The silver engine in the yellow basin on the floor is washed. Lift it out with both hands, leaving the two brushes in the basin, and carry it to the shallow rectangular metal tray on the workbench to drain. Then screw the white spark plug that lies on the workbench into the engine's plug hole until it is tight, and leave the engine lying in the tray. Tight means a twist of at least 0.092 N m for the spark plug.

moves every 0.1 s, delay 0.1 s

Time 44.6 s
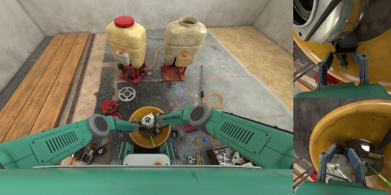C557 R526724337488591540509541409035e562600287 L479731327503591542515541410052e448606279 E500557

R499498499 L500498499500500500460
R498498499 L500498499500500500460
R497498499 L500498500500500500460
R497498499
R497498498 L500497500500499500460
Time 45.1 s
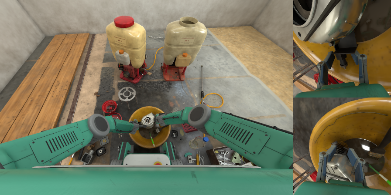C557 R525724337488591540509541409035e561600287 L479731326502591541515541410035e448606279 E500557

R496498498 L501498499500499500476
hold
hold
L501497499
hold
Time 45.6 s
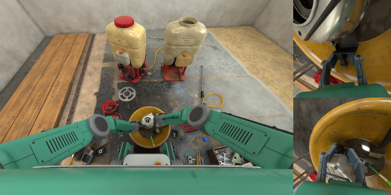C557 R525724337489591540509541409035e561600287 L479731327502591541516541410023e448606278 E500557

hold
R496498498
R494498497 L504497500
R491499496 L507496500
R488499496 L510496501
